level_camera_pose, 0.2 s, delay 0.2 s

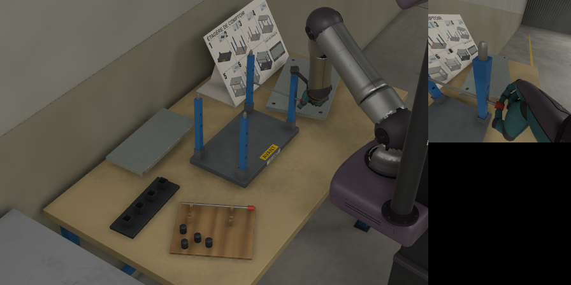R 307 1414 1934, -37 89 25, 57 1 82, 3, tips 18 33 106, 18 58 108, 7 43 64, -9 41 57, -20 38 54. Base. Camera 1564, 0 63 77, 100 0 0
R577853734463589525557501582003t500500500i500500500m500500500r500500500l500500500 B500500500

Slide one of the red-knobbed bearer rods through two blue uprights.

R573853736462589525557501582000t500505498i501493497r500499500l501500500
